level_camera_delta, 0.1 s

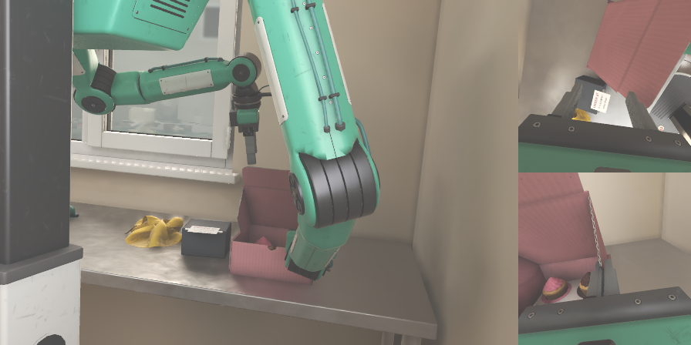R 157 292 1116, 19 -1 98, 98 -1 -19, 1. L -9 117 1168, 14 96 25, -1 25 -97, 68. Base. Camera 1187, 1 14 99, 100 -7 0

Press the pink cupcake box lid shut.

R499501501498500501499 L500500500500500500500 B500500500
